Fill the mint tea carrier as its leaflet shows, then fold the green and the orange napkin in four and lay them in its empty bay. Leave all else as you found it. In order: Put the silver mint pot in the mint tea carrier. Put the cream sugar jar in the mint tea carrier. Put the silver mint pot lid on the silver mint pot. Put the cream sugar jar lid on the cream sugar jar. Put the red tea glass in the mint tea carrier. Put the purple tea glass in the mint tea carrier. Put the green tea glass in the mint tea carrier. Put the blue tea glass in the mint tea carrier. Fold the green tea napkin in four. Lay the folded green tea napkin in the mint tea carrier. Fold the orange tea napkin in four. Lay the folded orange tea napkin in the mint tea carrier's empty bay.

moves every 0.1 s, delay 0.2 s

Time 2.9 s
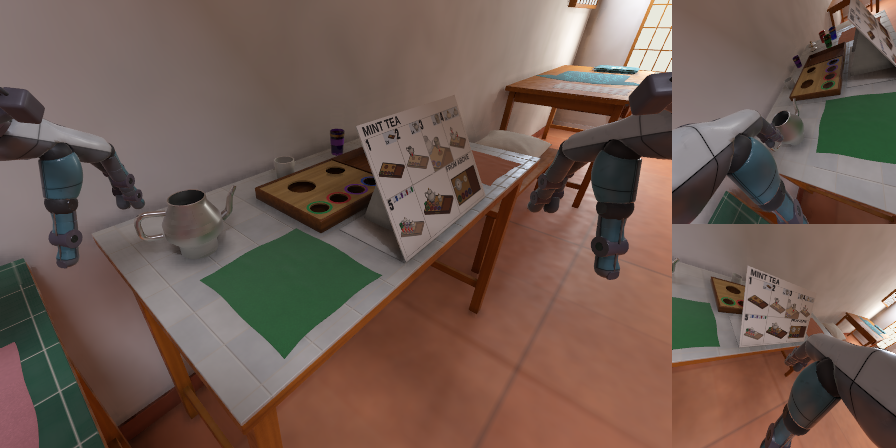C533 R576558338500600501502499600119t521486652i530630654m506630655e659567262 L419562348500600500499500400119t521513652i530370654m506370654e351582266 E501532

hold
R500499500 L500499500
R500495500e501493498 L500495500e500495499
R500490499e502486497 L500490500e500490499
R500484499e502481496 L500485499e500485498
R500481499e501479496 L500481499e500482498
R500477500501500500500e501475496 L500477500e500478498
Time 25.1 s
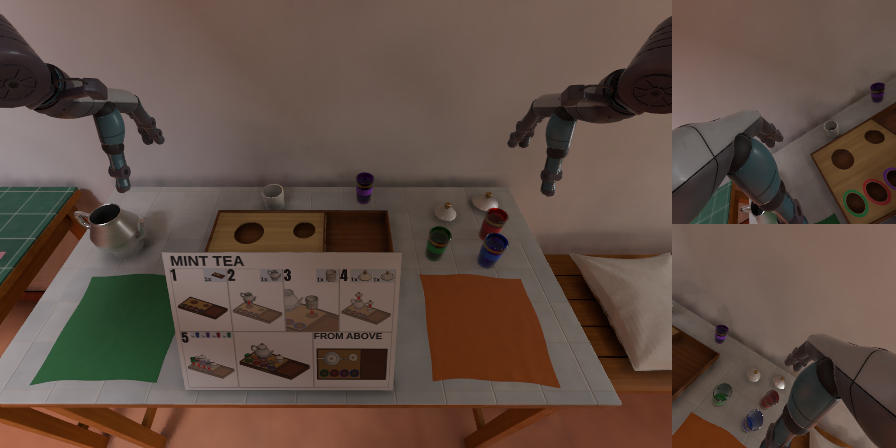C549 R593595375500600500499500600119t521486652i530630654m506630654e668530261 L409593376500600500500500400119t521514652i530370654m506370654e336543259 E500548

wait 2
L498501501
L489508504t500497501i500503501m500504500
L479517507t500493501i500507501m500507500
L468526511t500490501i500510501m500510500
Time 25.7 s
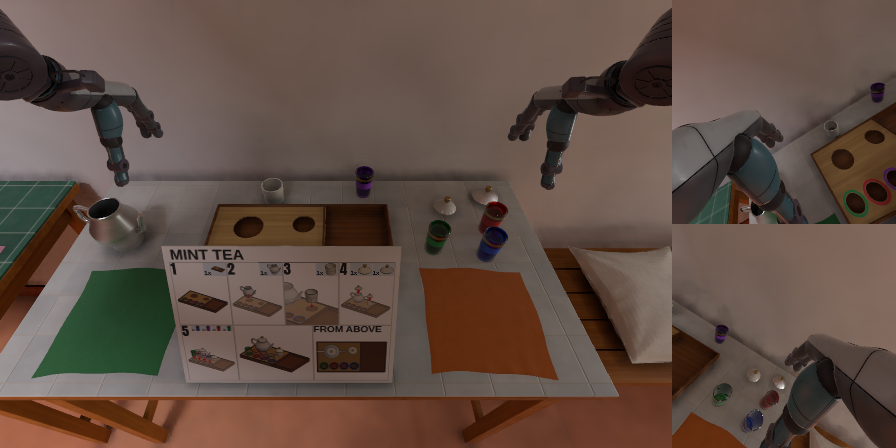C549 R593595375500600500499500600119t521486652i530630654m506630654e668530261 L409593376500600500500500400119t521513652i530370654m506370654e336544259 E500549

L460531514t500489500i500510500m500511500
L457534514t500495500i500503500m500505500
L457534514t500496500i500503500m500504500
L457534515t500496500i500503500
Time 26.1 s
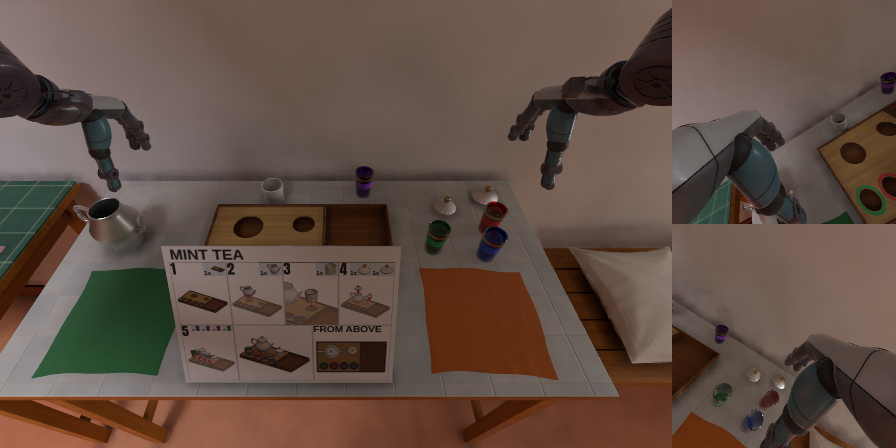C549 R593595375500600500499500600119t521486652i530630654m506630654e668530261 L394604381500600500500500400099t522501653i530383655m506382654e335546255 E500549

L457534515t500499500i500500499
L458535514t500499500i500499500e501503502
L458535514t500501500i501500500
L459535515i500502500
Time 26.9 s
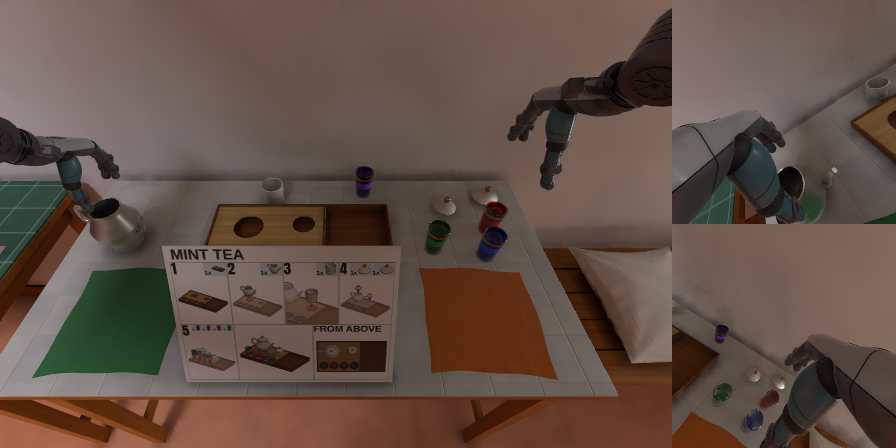C549 R593595375500600500499500600119t521486652i530630654m506630654e668530261 L359634393501600499500499400094t522499653i530385654m506384654e336552259 E500549

L497505501
hold
hold
hold
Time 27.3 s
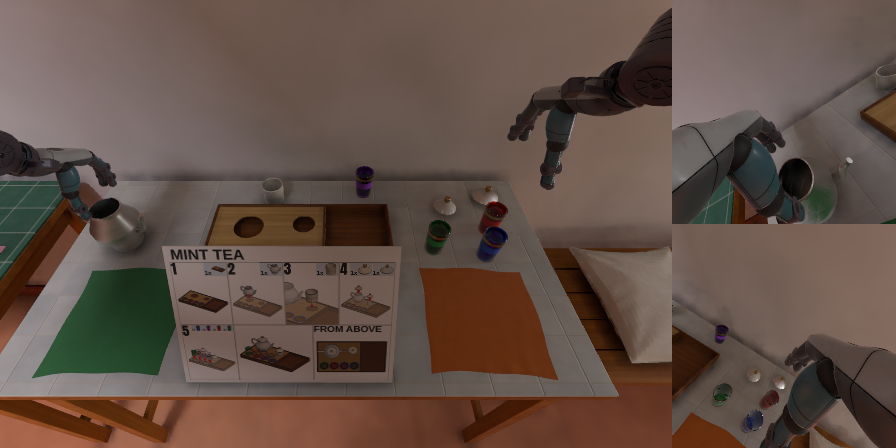C549 R593595376500600500499500600119t521486652i530630654m506630654e668530261 L356639394500600500500500400094t522499653i530385654m506384654e337554260 E500549

hold
L503510497500501500500
L504520495500502500500
L503524496
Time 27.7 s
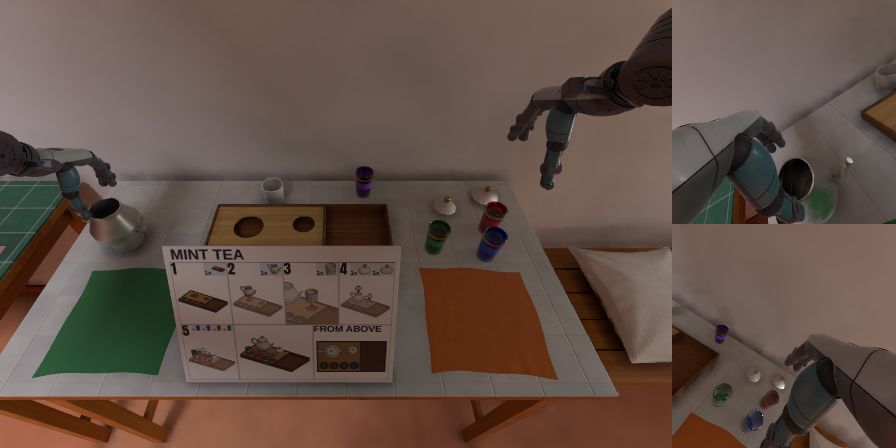C549 R593595376500600500499500600119t521486652i530630654m506630654e668530261 L356640394500600500500500400094t522499653i530385654m506384654e337554260 E500549

L501520499
L501512501
hold
L500499500
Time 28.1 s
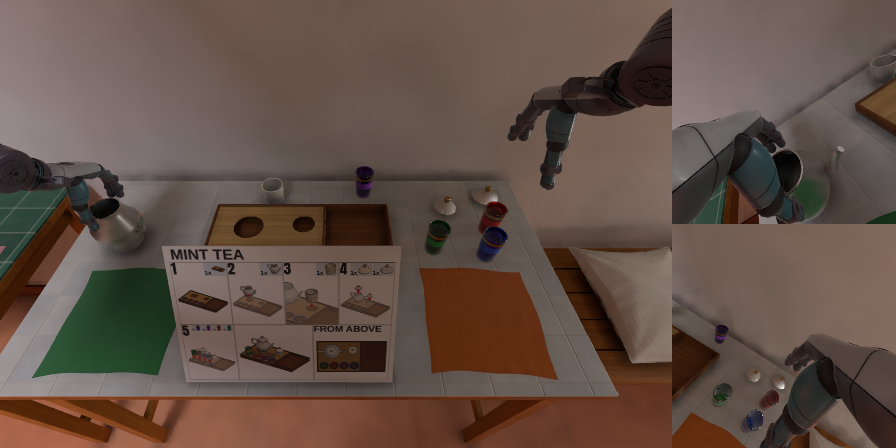C549 R593595375500600500499500600119t521486652i530630654m506630654e668530261 L357649393500600500498500400094t522499653i530385654m506384654e337557261 E500549

Lt500498500i500502500m500502500
Lt500495500i500506500m500505500
Lt500495500m500505500
Lt500495500i500506500m500505500
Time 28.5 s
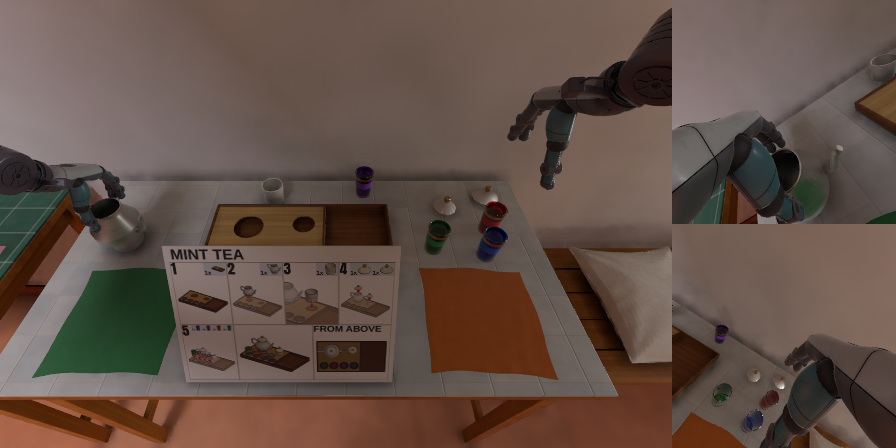C549 R593595376500600500499500600119t521486652i530630654m506630654e668530261 L357649393500600500499500400090t522497653i530388654m506386654e337557261 E500549

Lt500495500i500506500m500505500
Lt500495500i500506500m500505500
Lt500495500i500505500m500505500
Lt500495500i500505500m500505500
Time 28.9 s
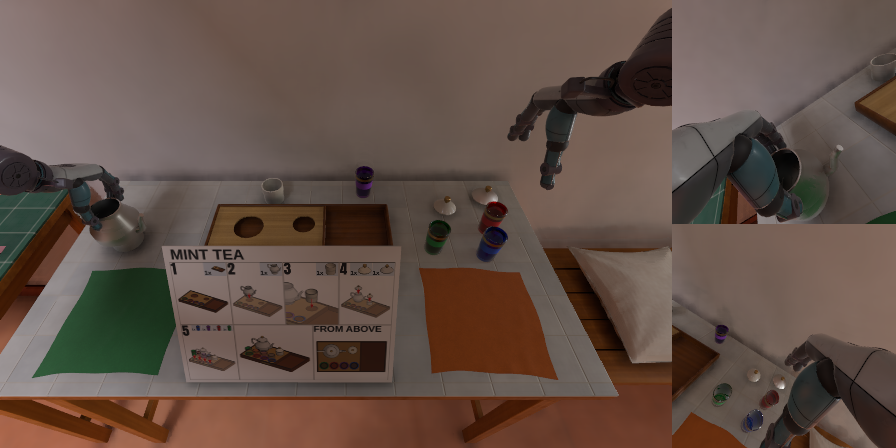C549 R593595375500600500499500600119t521486652i530630654m506630654e668530261 L357649393500600500499500400078t522492653i530395654m506392654e337557261 E500549

Lt500496500i500501500m500505500
Lt500501500m500505500
Lt500499500i500501500m499500500
Lt500490500i500507500m500502500
Lt500480499i500512499m500505499
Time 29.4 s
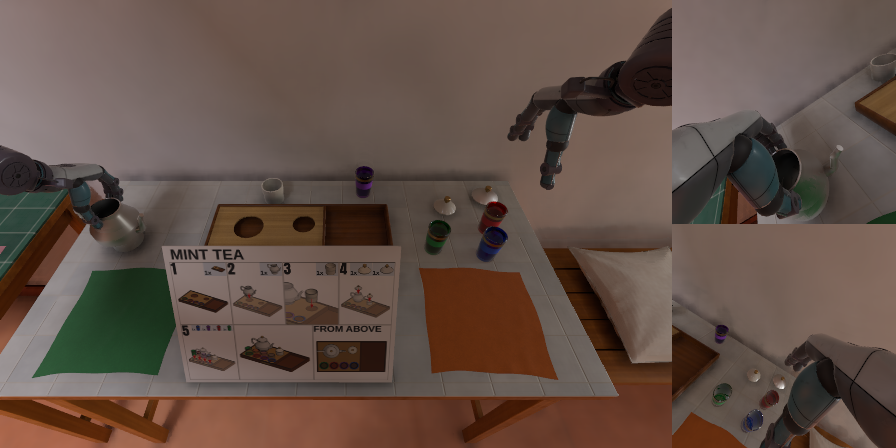C549 R593595376500600500499500600119t521486652i530630654m506630654e668530261 L357649393500600500499500400068t522487653i530398654m506398655e337557261 E500549

Lt501475497i500516498m501508498
hold
Lt501475497i499517499m500509499
Li499517498
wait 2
L503487501e499493500
L508475501500499500500
L523466503501498500500
L539468503500497500500
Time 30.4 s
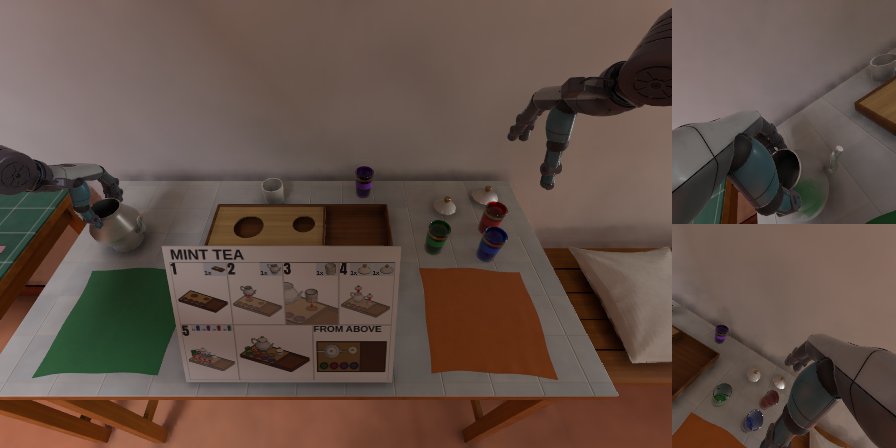C549 R593595375500600500499500600119t521486652i530630654m506630654e668530261 L358646393500600500499500400067t521487653i530399654m505399655e337554260 E500549

L550475504500497501500
L553483505501496501500
L555491505501496500500e508501521
L555494505500496500500
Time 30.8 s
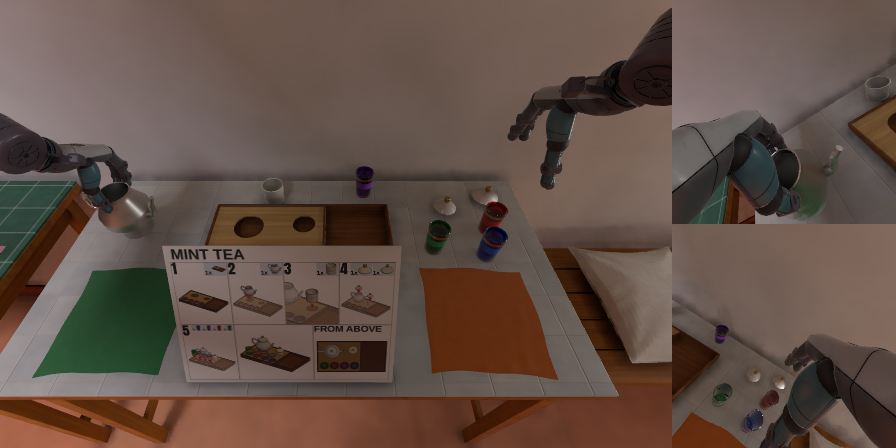C549 R593595376500600500499500600119t521486652i530630654m506630654e668530261 L374634395500600501503501400067t521487653i530399654m505399655e338554263 E500549

L555495505500496500500
L555495505501496500500
L555495504501497500500e515505529
L555495504500497500500e517504531
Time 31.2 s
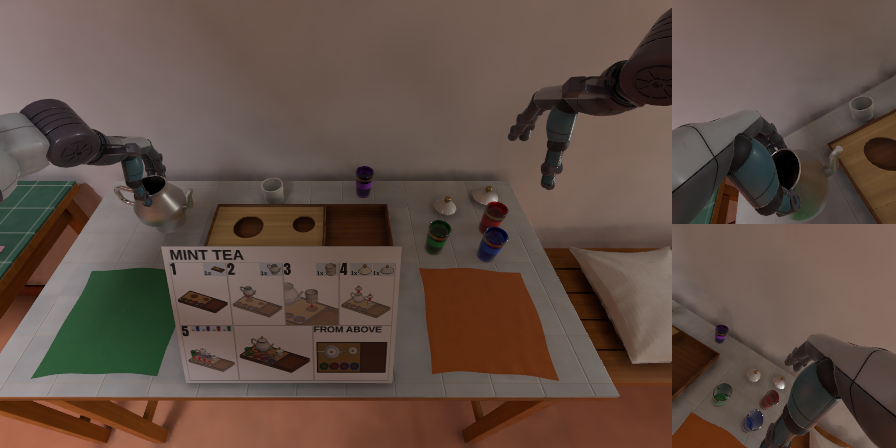C549 R593595375500600500499500600119t521486652i530630654m506630654e668530261 L397632397500600502510502401067t521487653i530399654m505399655e343556273 E500549

L555495505500496500500e520505533
L555497505501496501500e523507534
L554500505501496501500e525509534
L551504504500496500500e526510533
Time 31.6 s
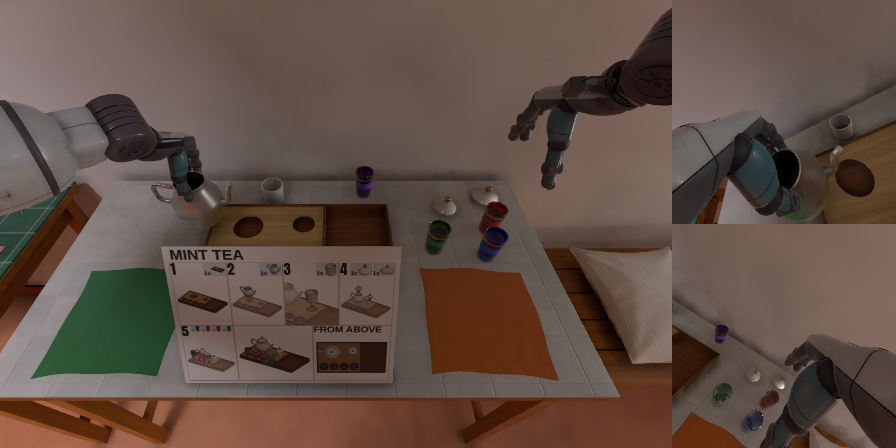C549 R593594375500600500499500600119t521486652i530630654m506630654e668530261 L421630399500600503516503401067t521487653i530399654m505399655e351558287 E500549

L539509503500497500500e521510525
L524511502e515509516
L510508500e507505507
L502503499e502501502
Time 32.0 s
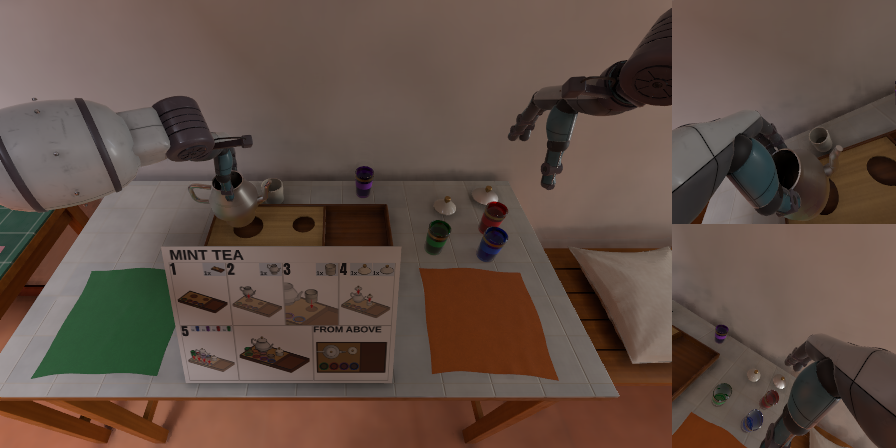C549 R593595375500600500499500600119t521486652i530630654m506630654e668530261 L439634401499600503521503402067t521487653i530399654m505399655e359562297 E500549

hold
hold
hold
hold
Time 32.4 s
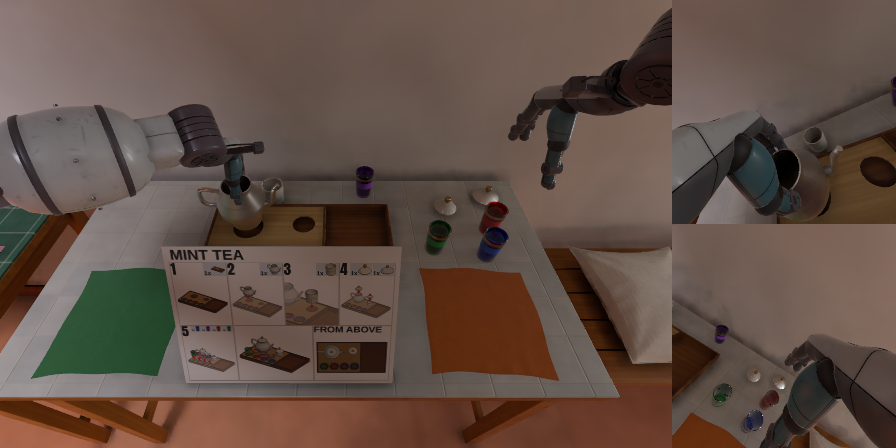C549 R593594375500600500499500600119t521486652i530630654m506630654e668530261 L441635401499600503521503402067t521487653i530399654m505399655e360563298 E500549

L501500499
L501501498499501501500
L501502497497503502500
L501502497497503502500
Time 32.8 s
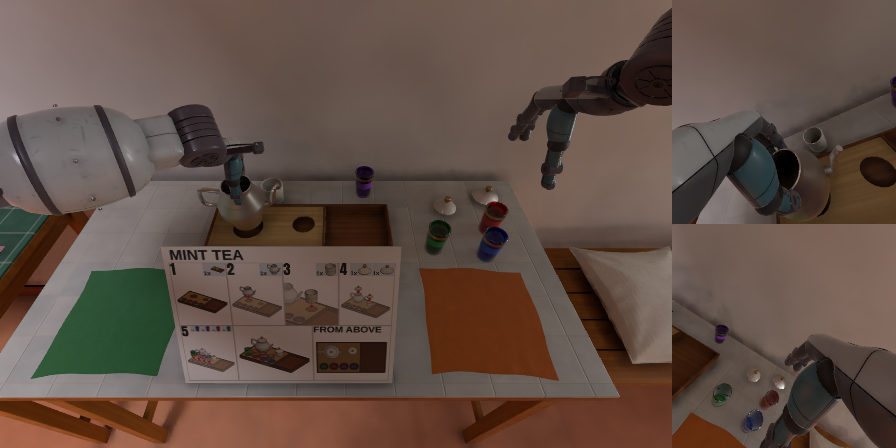C549 R593595375500600500499500600119t521486652i530630654m506630654e668530261 L441636400499600503520503402067t521487653i530399654m505399655e360563298 E500549

L501503498
L500504499
L499504500
L499504500
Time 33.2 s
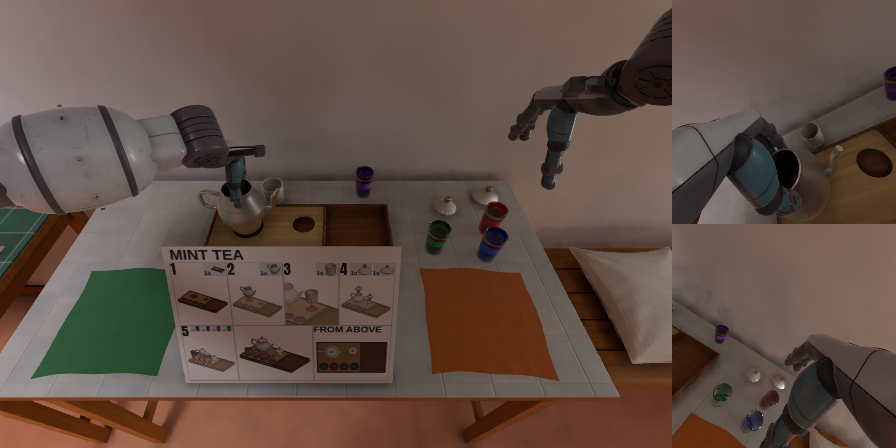C549 R593595375500600500499500600119t521486652i530630654m506630654e668530261 L441638399497600500517500402067t521487653i530399654m505399655e361563299 E500549

L499504500
L500505500
L500504500
L501504500
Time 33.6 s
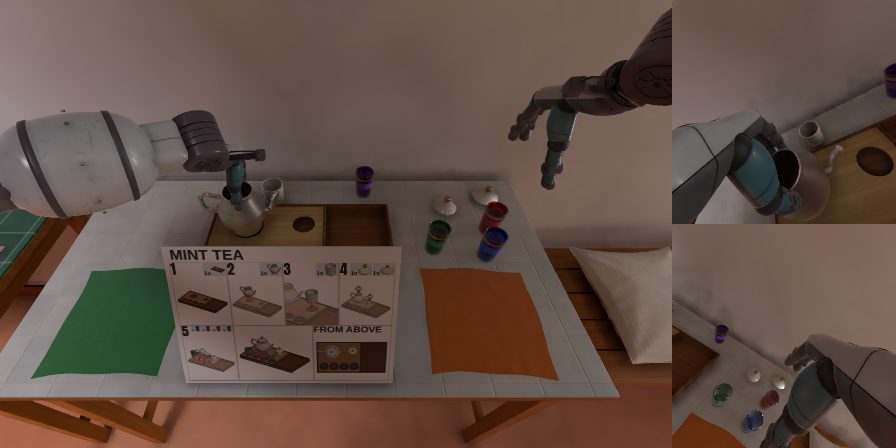C549 R593595375500600500499500600119t521486652i530630654m506630654e668530261 L441640400497600500518500402067t521487653i530399654m505399655e361564299 E500549

L500504500
L500504499
L500504499
L500504500
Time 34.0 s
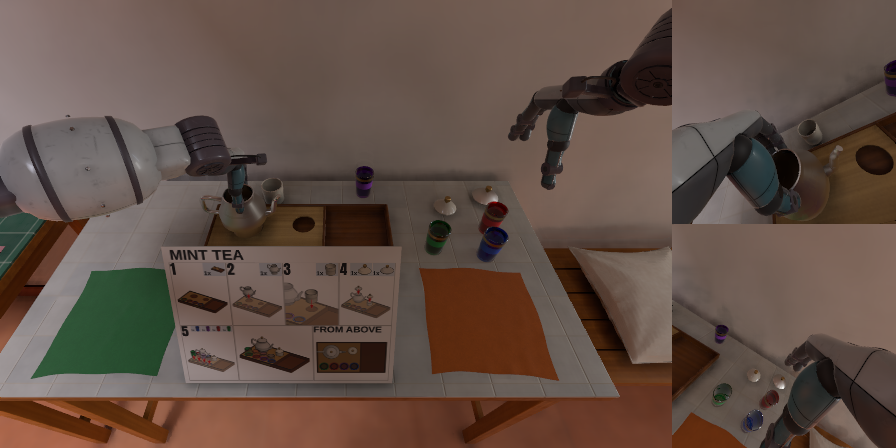C549 R593595375500600500499500600119t521486652i530630654m506630654e668530261 L441643400497600500518500402067t521487653i530399654m505399655e361565299 E500549

L500505500
L500504500
L500504499t503475497
L500504499e501499501
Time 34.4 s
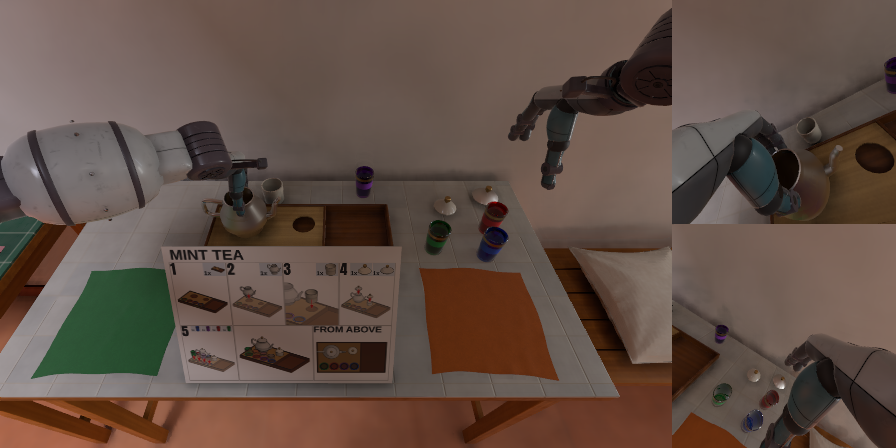C549 R593595375500600500499500600119t521486652i530630654m506630654e668530261 L441645400497600500518500402067t521487653i530399654m505399655e362567299 E500549

L501504499
L500498500
L500498500
hold
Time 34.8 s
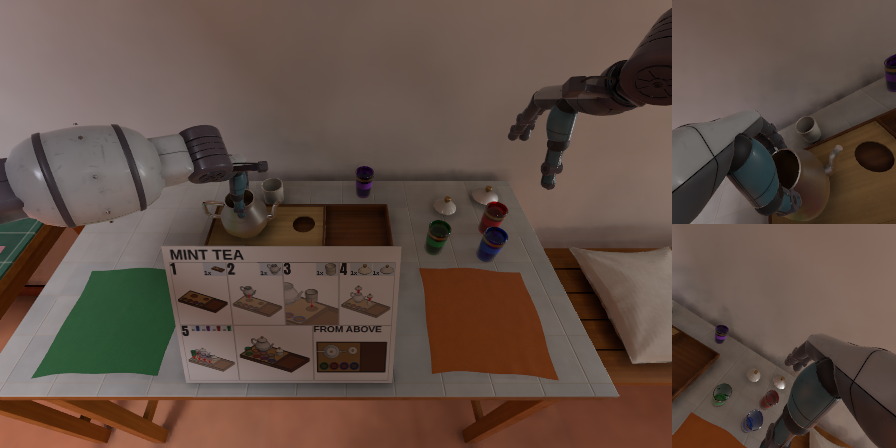C549 R593595375500600500499500600119t521486652i530630654m506630654e668530261 L441647400497600500518501402067t522487653i530399654m505399655e362567299 E500549

hold
hold
hold
L500500499t501483499i499511499m501505499
Lt500496500i500502500m500501500
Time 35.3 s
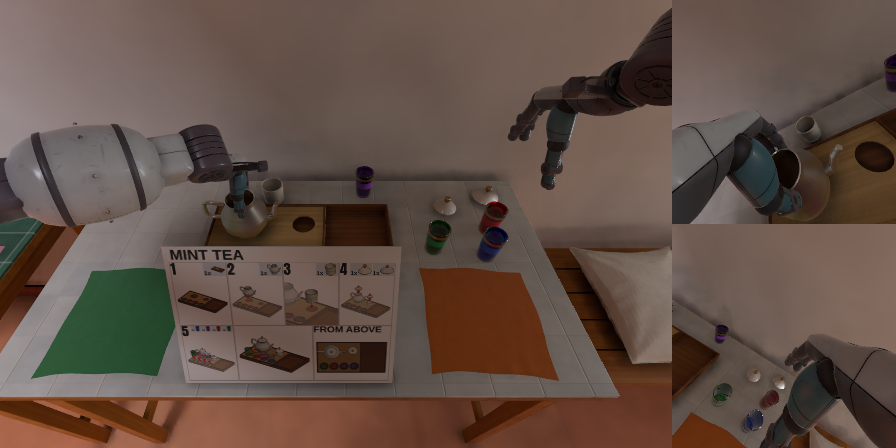C549 R593595375500600500499500600119t521486652i530630654m506630654e668530261 L441646400497600500518501402068t522487653i530399654m505399655e362566299 E500549

Lt500501500i500499500m500499500
hold
Lt500501500m500499500
L500500500t500501500i500499500
Lt500504500i500497500m500497500
Lt500507500i500492500m500492500
Lt499507500i500491500m500491500
Li500494500
Li500498500
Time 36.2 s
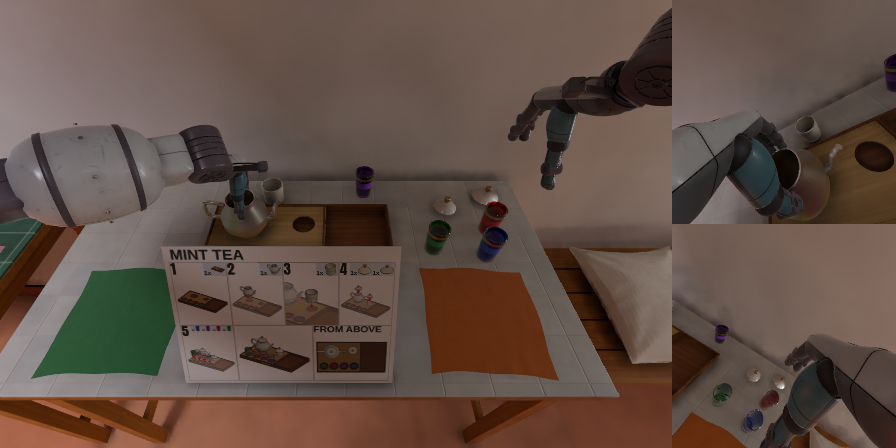C549 R593595375500600500499500600119t521486652i530630654m506630654e668530261 L441646400497600500518501402082t522494654i530391655m505391655e362567299 E500549

hold
hold
hold
L501487503m501500500
L503475508499498500500t500499500i500501500m501501500
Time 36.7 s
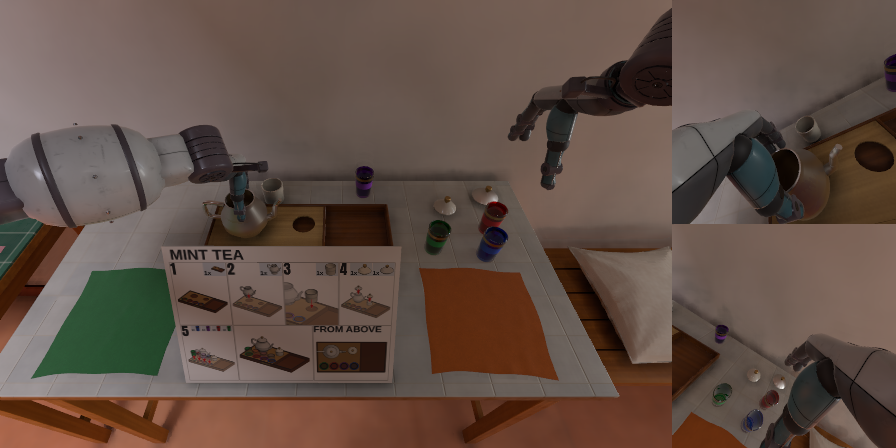C549 R593595375500600500499500600119t521486652i530630654m506630654e668530261 L441646400497600500518501402089t522497653i530388655m505387655e362567299 E500549

L507474522497494499500t500498500i500502500
L512483536495490498500t500494500i500504500m500502499
L516494546494488497500t499500500i500501500m500500499
L517503552494486497500t500501500i500499500m499500500e545503538
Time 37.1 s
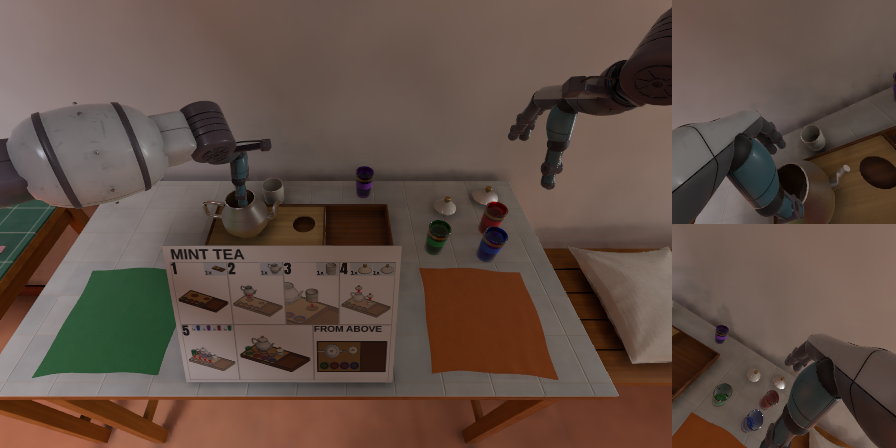C549 R593594375500600500499500600119t521486652i530630654m506630654e668530262 L444637408499600496525496403085t522495653i530390655m506388655e368564306 E500549

L516512551494485497500e551506538
L515519547495485497500e553510533
L512530537497489498500e547515524
L509538527499494499500m501500500e538518516
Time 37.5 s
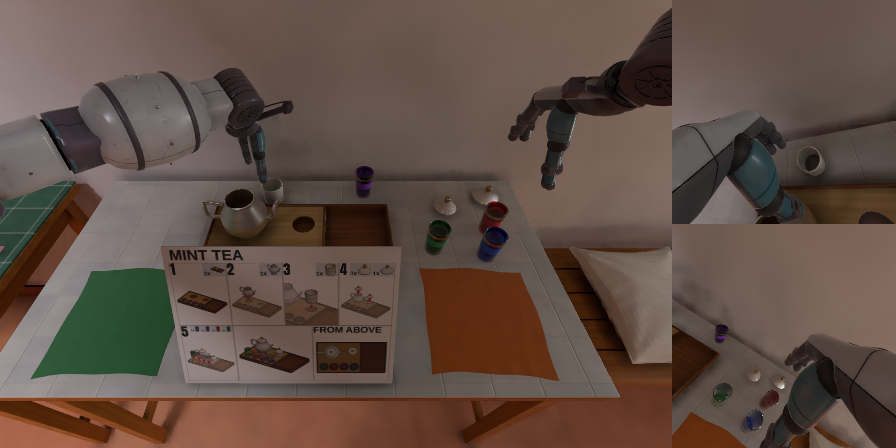C549 R593595375500600500499500600119t521486652i530630654m506630654e668530261 L451642428507599486544484412086t521495653i530389655m505388655e388567321 E500549

L504538515500497500500e524518508
L501529507
L499516502
hold
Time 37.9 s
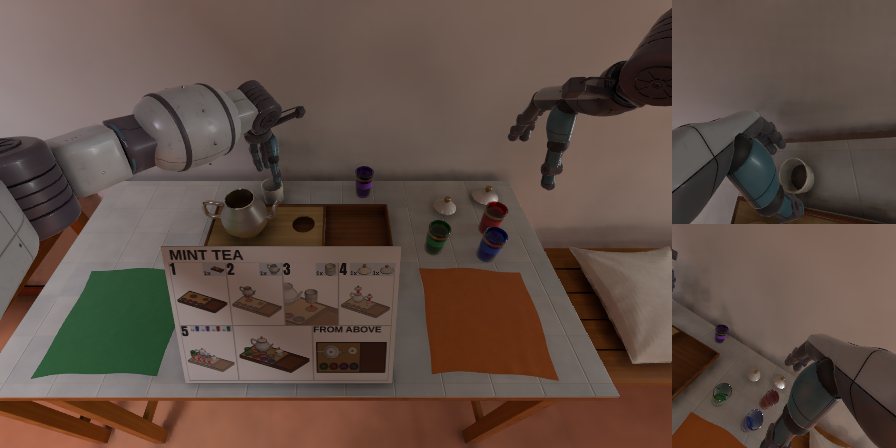C549 R593595375500600500499500600119t521486652i530630654m506630654e668530261 L453656436509598484550481415087t521495653i530389655m506388655e400574325 E500549

L499502499
hold
L500501500
hold
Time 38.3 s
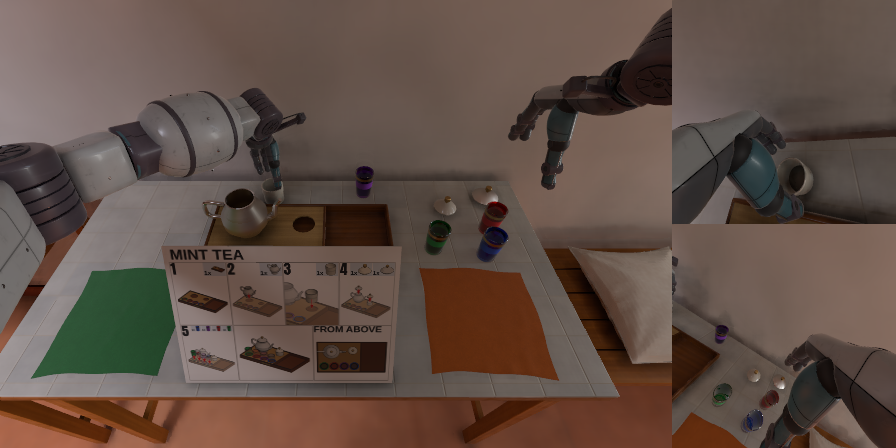C549 R593594375500600500499500600119t521486652i530630654m506630654e668530261 L453658436509598485549482415087t521495653i530389655m506388655e401575326 E500549

hold
hold
L501510499
L503521498
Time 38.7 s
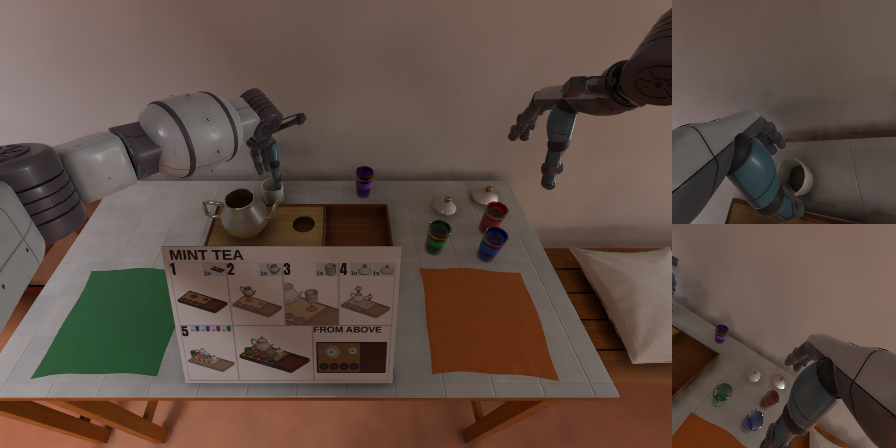C549 R593594375500600500499500600119t521486652i530630654m506630654e668530261 L453658436509598485549483415087t521495653i530389655m506388655e400575325 E500549

L503526498
L501521500
L500512500
hold
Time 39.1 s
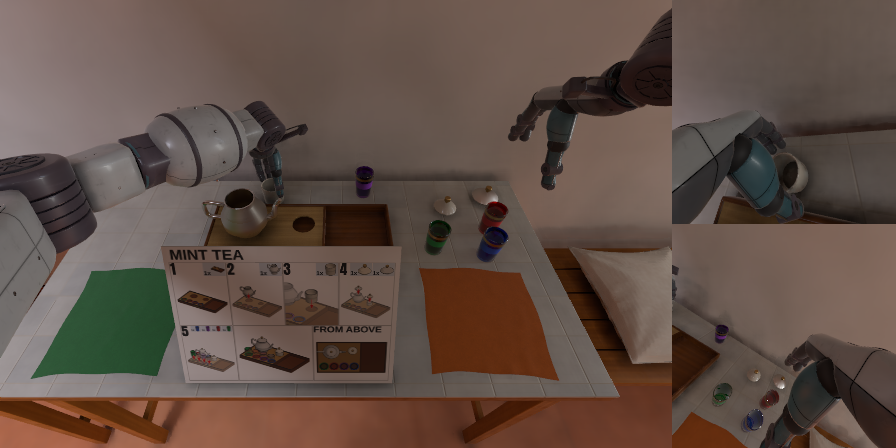C549 R593594375500600500499500600119t521486652i530630654m506630654e668530261 L454667435509598485549482415087t521495653i530389655m506388655e403580325 E500549

hold
Lt500499500i500502500m500502500
Lt500496500i500505500m500505500
Li500505500
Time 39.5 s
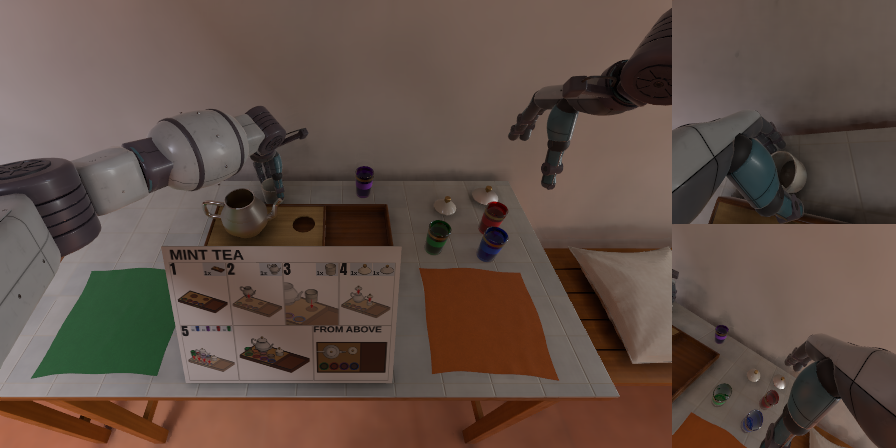C549 R593594375500600500499500600119t521486652i530630654m506630654e668530261 L454668435509598485549483415086t521495653i530389655m506389655e403580325 E500549

Lt500496500i500505500m500505500
Lt500496500i500505500m500505500
Lt500496500i500505500m500505500
Lt500496500i500505500m500505500
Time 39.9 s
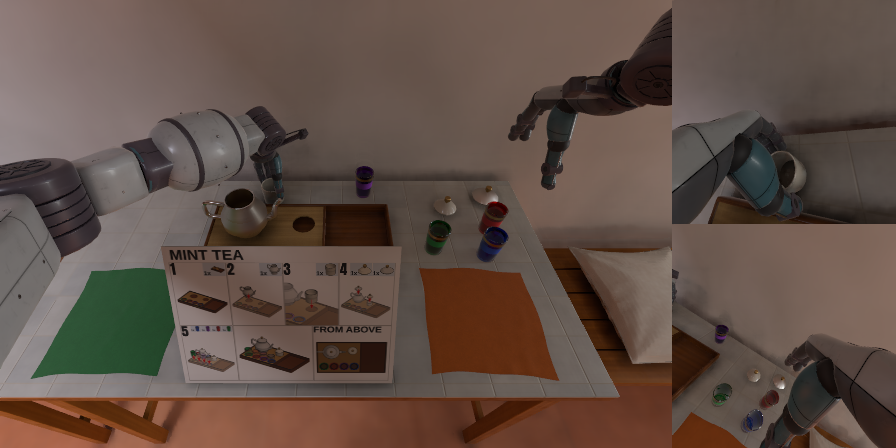C549 R593594375500600500499500600119t521486652i530630654m506630654e668530261 L454668435509598485549483415075t522491653i530396655m506395655e403580325 E500549

Lt500496500i500505500m500505500
Lt500496500i500505500m500505500
Lt500496500i500505500m499505500
Lt500496500i500505500m499505500
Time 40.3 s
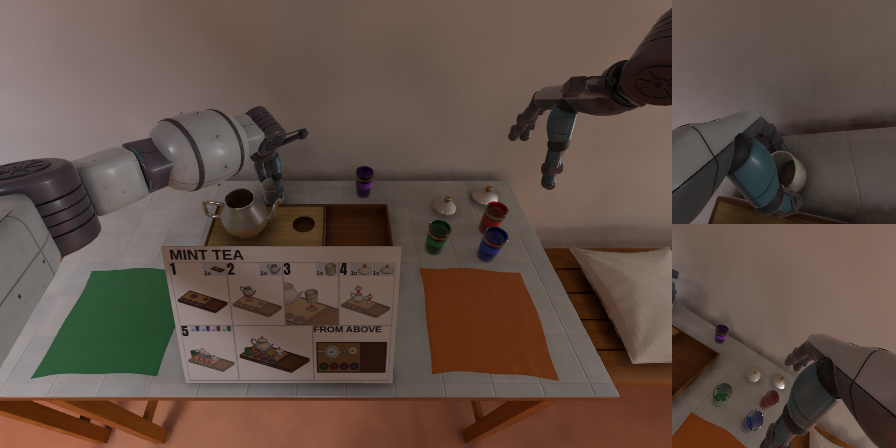C549 R593594375500600500499500600119t521486652i530630654m506630654e668530261 L454668435509598485549483415064t522486653i530402655m506401655e403580325 E500549

Lt500496500i500505500m500505500
Lt500501500i500501500m500501500
Lt500494499i500503499m500502499
Lt500486499i500507499m500503499
Lt501481497i500510498m500506498
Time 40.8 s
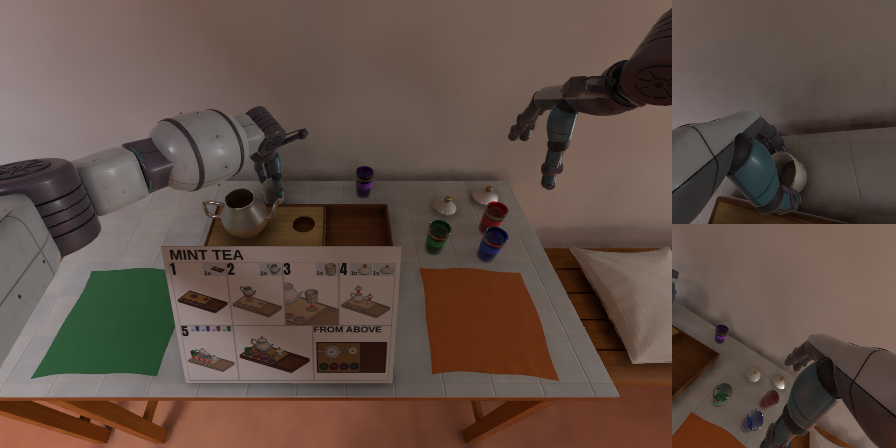C549 R593594375500600500499500600119t521486652i530630654m506630654e668530261 L454668435509598485550483415059t522484653i530406655m506405655e403580325 E500549

Lt501483498
Lt501482497i500512498m500508498
Lt501482498
hold
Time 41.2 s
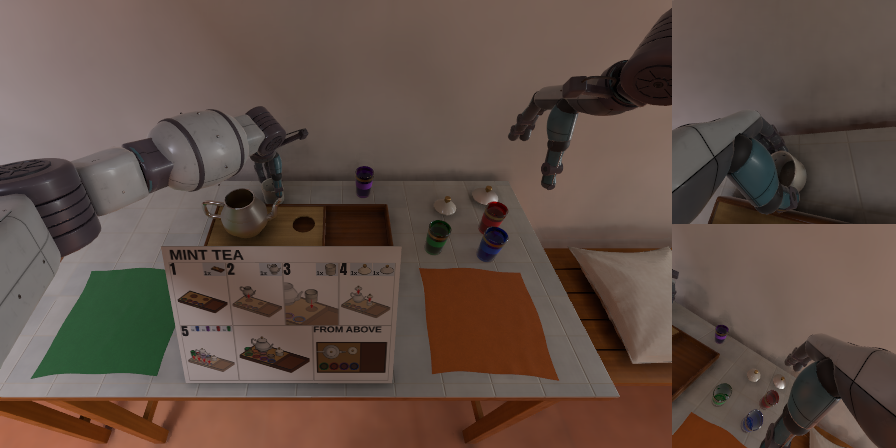C549 R593594375500600500499500600119t521486652i530630654m506630654e668530261 L454668435509598485549483415055t522481653i530407654m505405654e403580325 E500549

hold
L501489500500501500500e497491501
L504477500500502500500
L514466498500504500500
L526469493500508500500
L537476491500511500500
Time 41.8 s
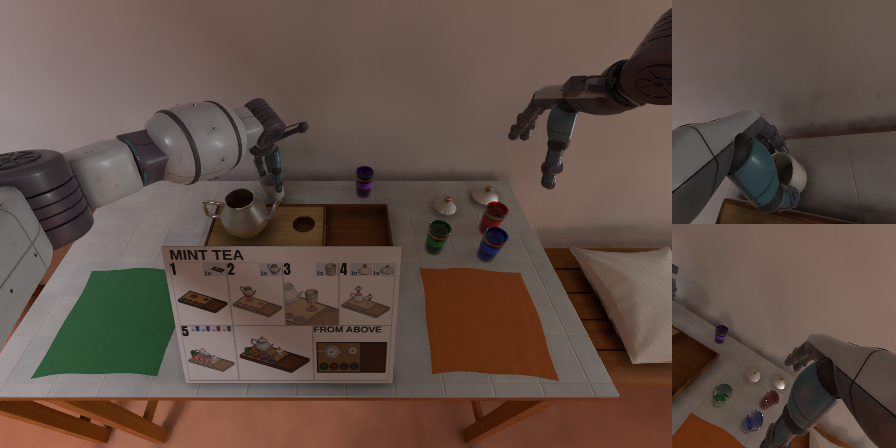C549 R593594375500600500499500600119t521486652i530630654m506630654e668530261 L456660435508598485547483413053t522480653i530408654m505406654e402576326 E500549

L543485489500513500500e508493506
L543493480499515500500e504495504
L537495471500516500500e494497499
L523495461500515500500e481499492
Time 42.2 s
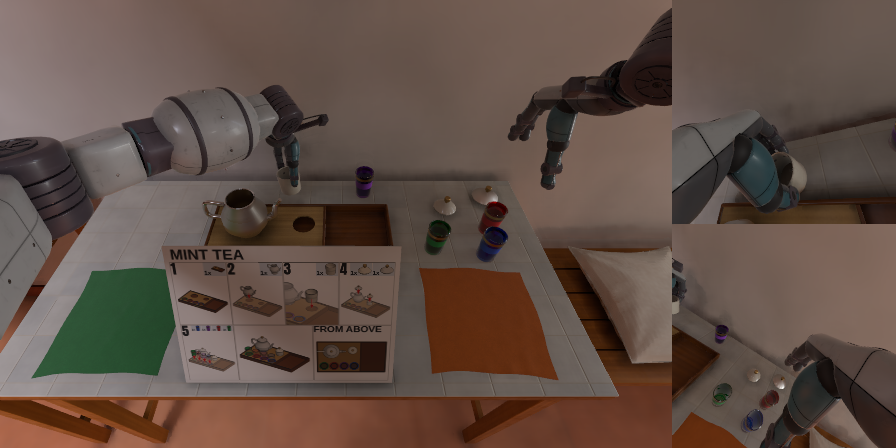C549 R593595375500600500499500600119t521486652i530630654m506630654e668530261 L473653430505599484530483406053t522480653i530408654m505406654e403573327 E500549

L511495454500514499500e472499487
L502499453499514499500e468499483
L499505457499513499500e471501484
L498511470499509499500
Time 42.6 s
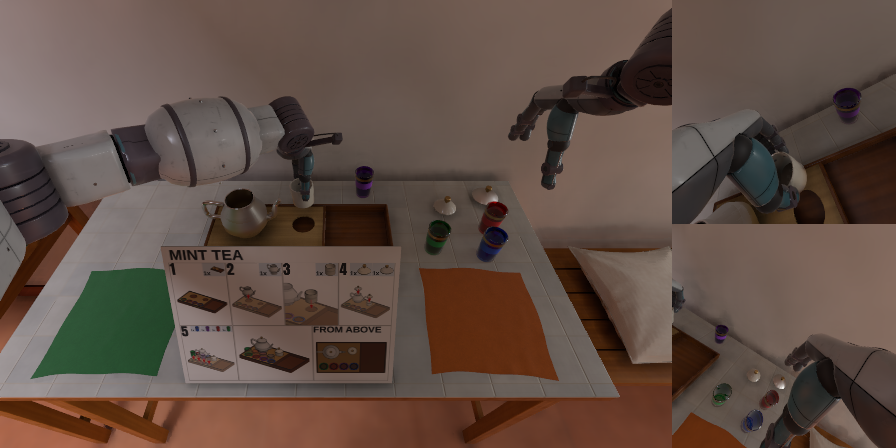C549 R593594375500600500499500600119t521486652i530630654m506630654e668530261 L480651412501599485509485402053t522480653i530408654m505406654e393572322 E500549

L498516483498504500500
L500511494
hold
hold
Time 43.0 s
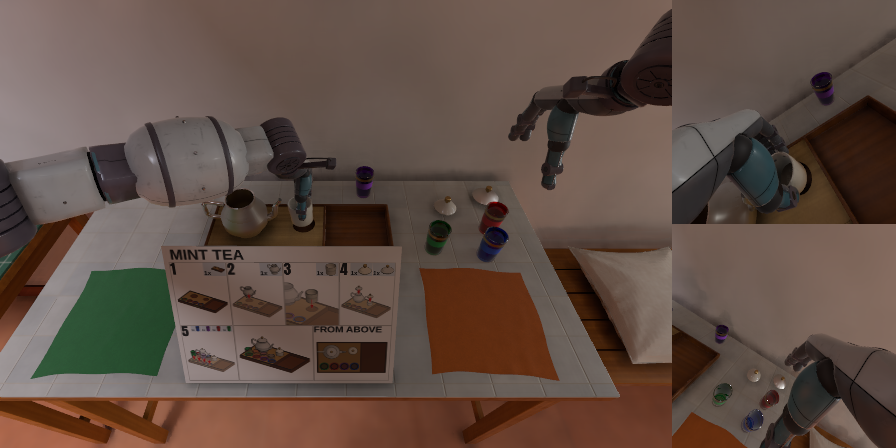C549 R593594375500600500499500600119t521486652i530630654m506630654e668530261 L480656403500599484501484401053t522480653i530408654m505406654e388574318 E500549

hold
L499500500
hold
L500500500500501500500
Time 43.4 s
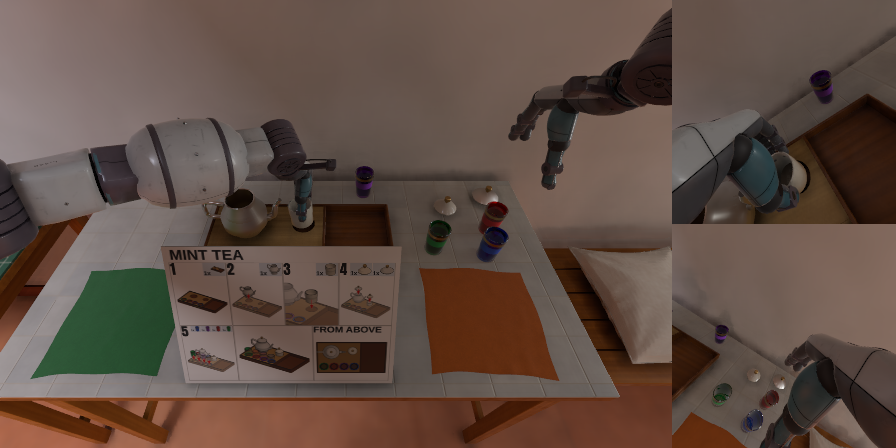C549 R593594375500600500499500600119t521486652i530630654m506630654e668530261 L480656403500599483501483401053t522480653i530408654m505406654e388574319 E500549

hold
L501501500501500501500
L502503499503500502500
L504504498504500503500
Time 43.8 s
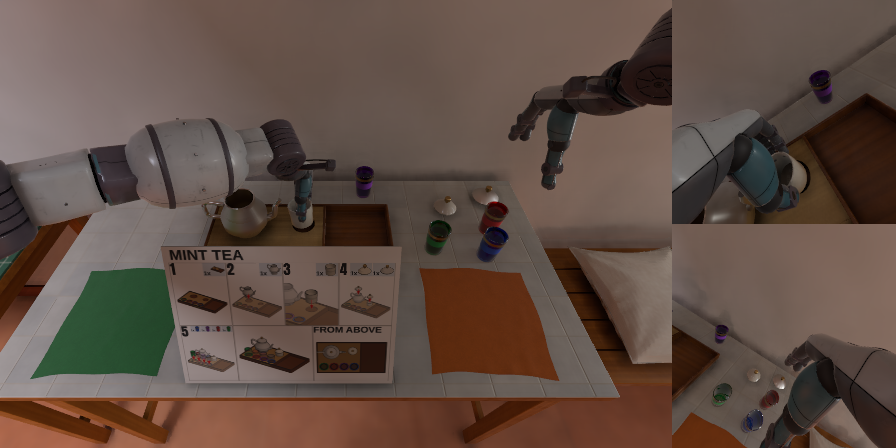C549 R593594375500600500499500600119t521486652i530630654m506630654e668530261 L480656403499599484500484401053t522480653i530408654m505406654e388575319 E500549

L504504498504500503500
L502505499
L500506500
L499506501
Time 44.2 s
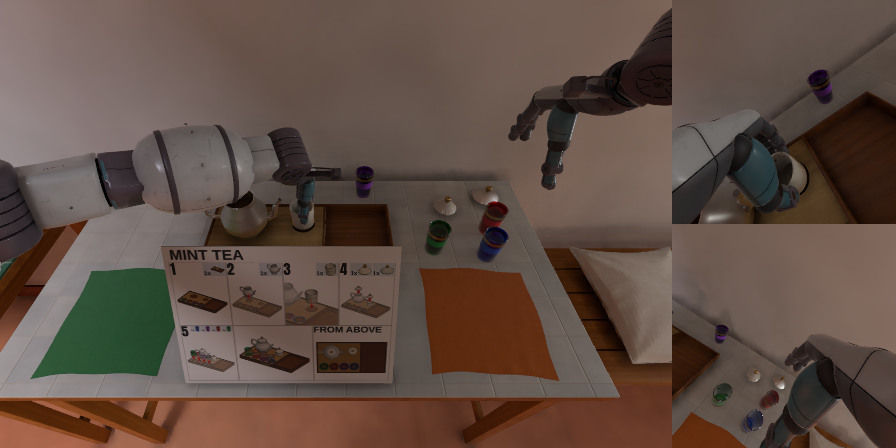C549 R593594375500600500499500600119t521486652i530630654m506630654e668530261 L481658403496599488501489401053t522480653i530408654m505406654e389576319 E500549

L499505501
L499505500
L500505500
L501506500
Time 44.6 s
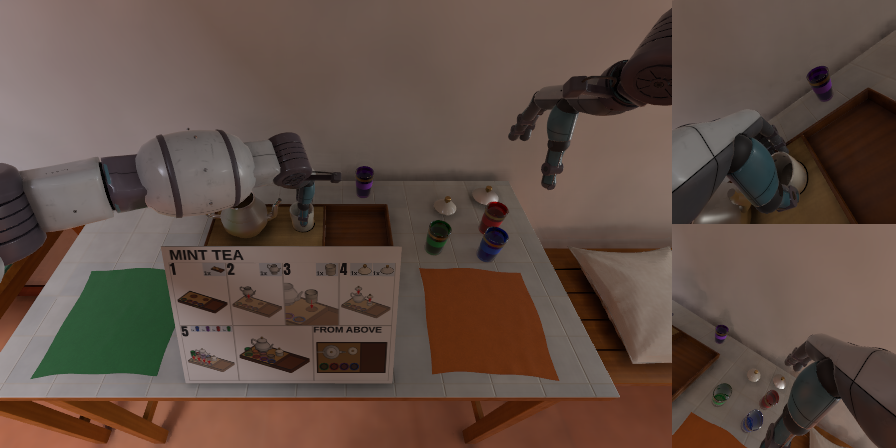C549 R593594375500600500499500600119t521486652i530630654m506630654e668530261 L480661403496599488501488401053t522480653i530408654m505406654e389577319 E500549

L501506500
L500505500
L500505500e501499500
L500505500
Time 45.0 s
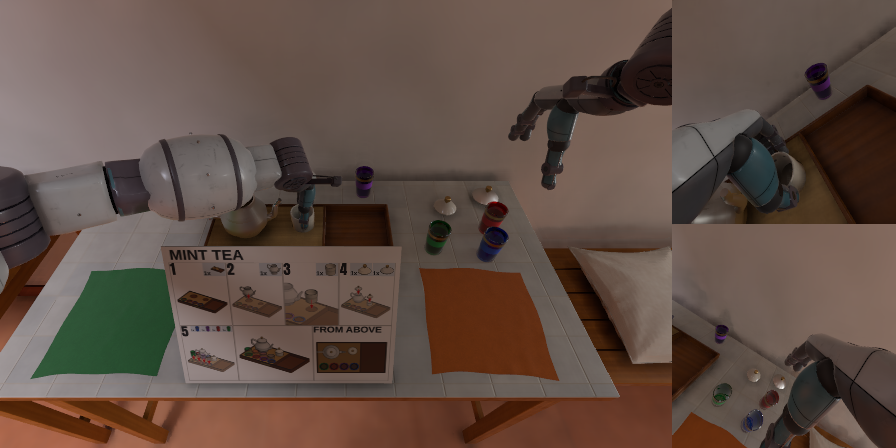C549 R593594375500600500499500600119t521486652i530630654m506630654e668530261 L480663403496599488501488401053t522480653i530408654m505406654e390579318 E500549

L500505500
L500506499
L500506500
L500506500
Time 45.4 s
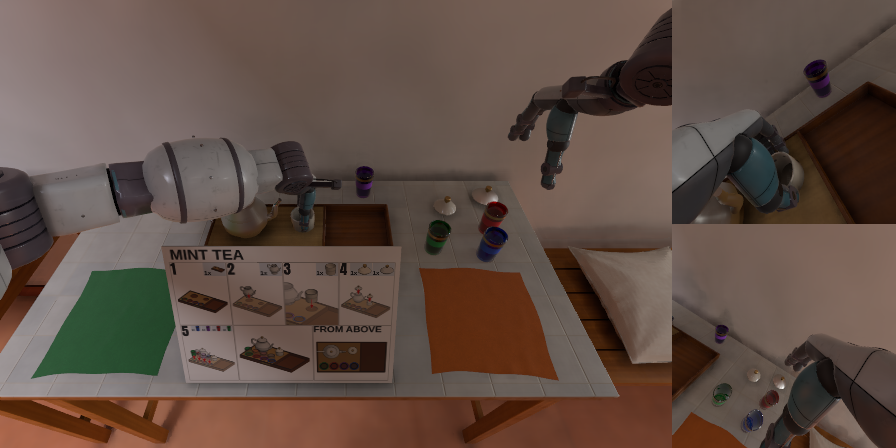C549 R593595375500600500499500600119t521486652i530630654m506630654e668530261 L480666403496599488501488401053t522481653i530408654m505406654e391579319 E500549

L500499500
hold
L500500501
hold
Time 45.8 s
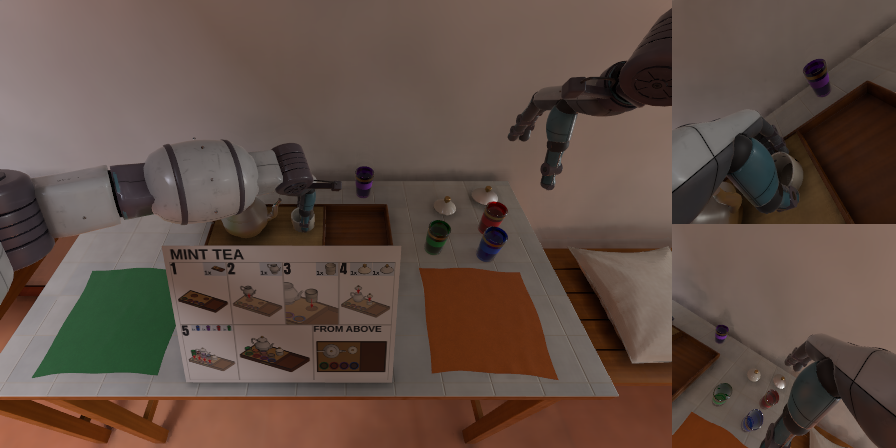C549 R593595375500600500499500600119t521486652i530630654m506630654e668530261 L481666403496599489501489401053t522481653i530409654m505406654e391579319 E500549

hold
hold
Lt500486498i499508499m501506499
Lt500495500i500503500m501502500
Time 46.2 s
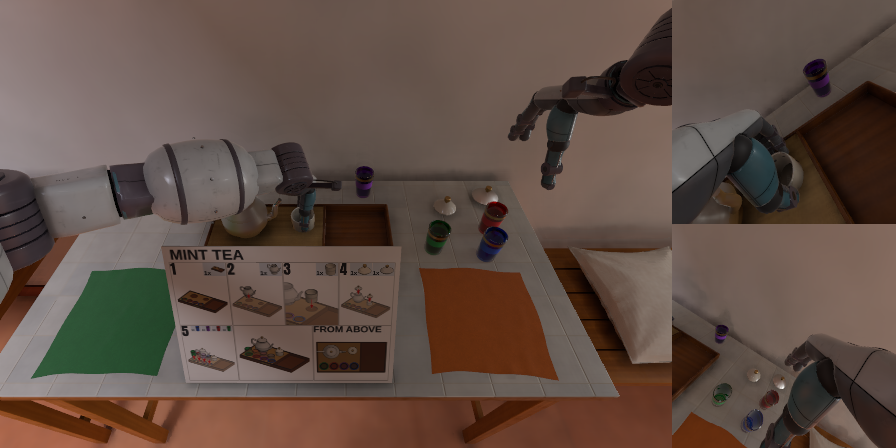C549 R593595375500600500499500600119t521486652i530630654m506630654e668530261 L481666403496599489501489401053t522481653i530409654m505406654e391580319 E500549

Lt500501500i500499500m500499500
hold
Li500499500
Lt500501500i500499500m500499500
Lt500502500i500497500m500497500
Lt500506500i500492500m500493500
Lt500508500i500489500m500491500
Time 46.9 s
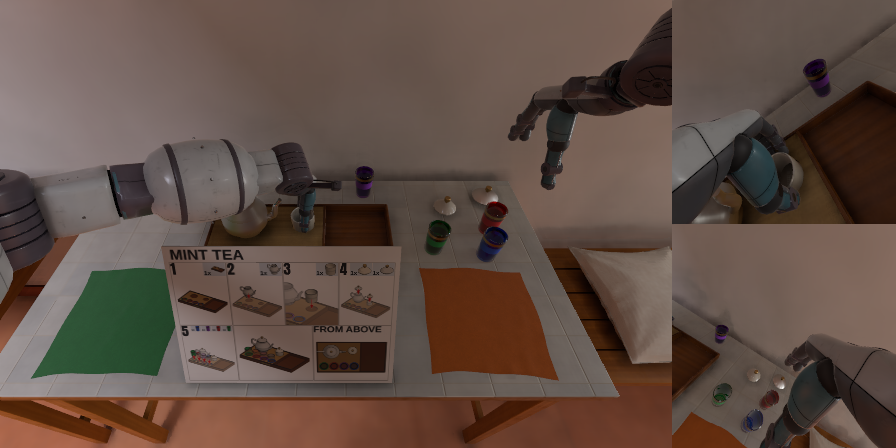C549 R593595375500600500499500600119t521486652i530630654m506630654e668530261 L481666403496599489501489401058t522484653i530407654m505404654e391579319 E500549

Lt500506500i499490500m500492500
Lt500502500
Lm501498500
hold
